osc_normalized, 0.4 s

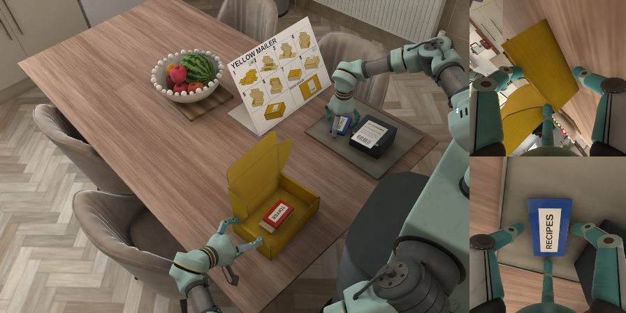R 495 -459 25, 0 0 -100, -95 33 0, 87, tips 0 -52 146, 44 25 146, -45 26 147. L 484 140 63, -8 -86 -51, 5 51 -86, 88, tips 0 52 146, 45 -26 146, -45 -26 147. Base. Camera 59 574 1127, 46 -47 -75, -78 -61 -9

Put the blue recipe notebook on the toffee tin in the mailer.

[-0.003, 0.001, -0.002, 0.000, 0.000, 0.000, -0.03, 0.000, 0.041, 0.000, -0.025, -0.012, 0.000, 0.019, -0.016, 0.000, 0.000, 0.000, 0.000, 0.000, 0.000, 0.000, -0.03, 0.000, 0.000, 0.000, 0.000, 0.000, 0.000, 0.000, 0.000, 0.000, 0.000, 0.000, 0.000]
